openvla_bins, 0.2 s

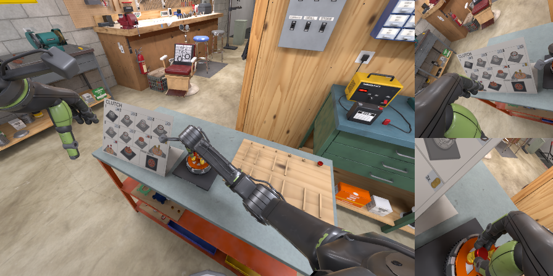R -71 70 723, -1 74 68, 1 -68 74, 12, tips 14 33 123, 24 57 126, 7 64 125, -10 43 56, -22 41 51. L -277 -8 350, 0 74 67, 22 65 -72, 96, tips 15 12 123, 21 -106 124, 4 -106 125, -13 -107 122, -28 -104 102. Base. Camera 656, 0 -74 -67

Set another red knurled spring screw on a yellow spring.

127 128 128 127 181 176 1 128 128 128 128 128 128 128 128 128 128 128 128 128 128 128 128 128 128 128 128 128 255 128 128 128 128 128 128 128 128 128 128 128 128 128 128 128 128 128 128
